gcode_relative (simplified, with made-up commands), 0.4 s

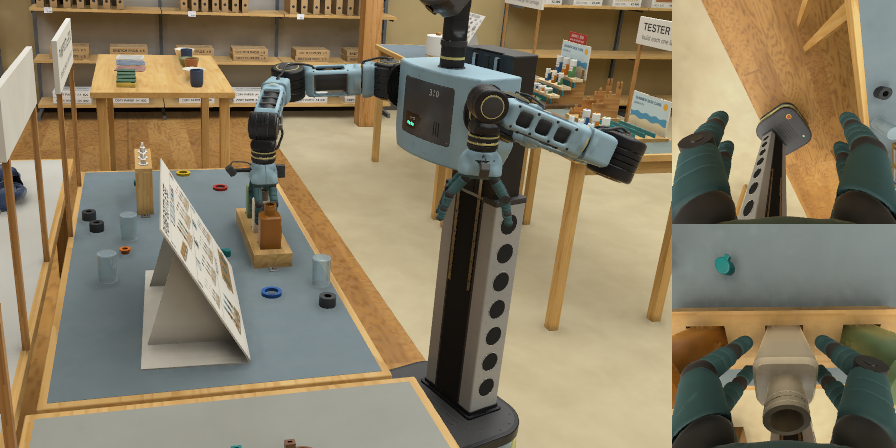R 499 -127 79, -1 -1 -100, -28 -96 1, 64, tips 19 -40 131, 19 40 131, -19 40 131, -19 -40 131. L 296 410 229, 0 0 -100, 80 -59 0, 112, tips 19 66 131, 19 -66 131, -19 -66 131, -19 66 131. Base. Camera 1271 1474 728, -49 -80 -35, -86 51 5

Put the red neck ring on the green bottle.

T1 G91 G1 X0.8 Y-0.2 Z49.0 A0.0 B0.0 C0.0 S64.0
